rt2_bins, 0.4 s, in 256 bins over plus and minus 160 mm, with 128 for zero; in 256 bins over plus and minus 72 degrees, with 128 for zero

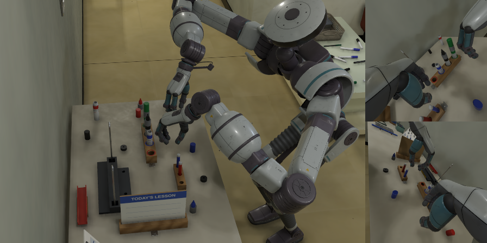R 589 -131 133, 1 0 -100, 89 45 1, 32, tips 21 32 153, 33 84 154, 9 85 154. L 699 70 147, 1 -1 -100, -82 58 -2, 21, tips 22 -38 153, 33 -80 154, 9 -80 154. Base. Camera 1306 1385 1384, -35 -70 -62, -91 41 4

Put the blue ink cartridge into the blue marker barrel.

0 128 128 128 128 128 128 186 128 128 128 128 128 128 128 128 128 117 155 119 129 128 130 208 128 129 128 128 128 128 128 128 128 128 128 128
